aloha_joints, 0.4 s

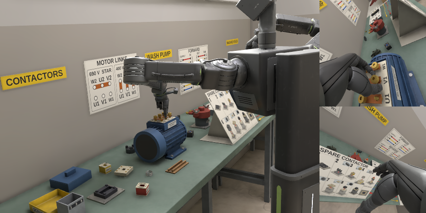R joints 170 73 -133 134 -83 81 -124, 383 -264 431, 0 0 -100, 100 0 0, 81, tips 13 -10 103, 18 89 104, 3 90 105, -11 90 102, -24 88 86. L joints 111 67 -124 120 78 -39 19, 474 220 199, -2 1 -100, -78 62 2, 13, tips 14 -22 105, 13 -58 105, 6 -37 55, -8 -34 49, -18 -33 44. Torso joints 767. Base. Camera -809 971 599, 85 -48 -23, -50 -86 -7
[1.935, 1.175, -2.167, 2.097, 1.363, -0.675, 0.329, 0.16, 0.014, -0.022, 0.105, 0.013, -0.058, 0.105, 0.006, -0.037, 0.055, -0.008, -0.034, 0.049, -0.018, -0.033, 0.044, 2.964, 1.279, -2.330, 2.336, -1.450, 1.411, -2.172, 1.00, 0.013, -0.010, 0.103, 0.018, 0.089, 0.104, 0.003, 0.090, 0.105, -0.011, 0.090, 0.102, -0.024, 0.088, 0.086, 0.767, 0.000, 0.000, 0.000]

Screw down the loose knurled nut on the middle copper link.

[1.819, 0.984, -2.031, 2.234, 0.863, -1.347, 1.752, 0.16, 0.013, -0.021, 0.105, 0.013, -0.057, 0.105, 0.005, -0.037, 0.061, -0.008, -0.034, 0.054, -0.017, -0.033, 0.048, 2.963, 1.278, -2.330, 2.334, -1.450, 1.411, -2.174, 1.00, 0.013, -0.010, 0.103, 0.018, 0.089, 0.104, 0.003, 0.090, 0.105, -0.011, 0.090, 0.102, -0.024, 0.088, 0.086, 0.767, 0.000, 0.000, 0.000]
